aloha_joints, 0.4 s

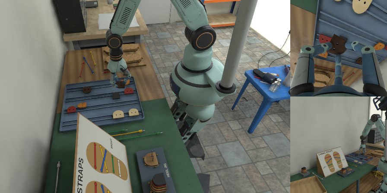R joints 4 24 124 0 26 7, 393 -30 122, 0 0 -100, 98 -19 0, 39, tips 0 -28 146, 24 14 146, -23 12 146. Torso joints 311. Base. Camera 460 800 797, -18 -70 -69, -97 24 0
[0.072, 0.427, 2.166, 0.008, 0.457, 0.115, 0.27, 0.000, -0.028, 0.146, 0.024, 0.014, 0.146, -0.023, 0.012, 0.146, 0.311, 0.000, 0.000, 0.000]

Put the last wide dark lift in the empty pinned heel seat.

[-0.178, 0.417, 2.193, -0.020, 0.445, 0.363, 0.17, 0.000, -0.012, 0.139, 0.003, 0.002, 0.135, -0.001, 0.001, 0.134, 0.311, 0.000, 0.000, 0.000]
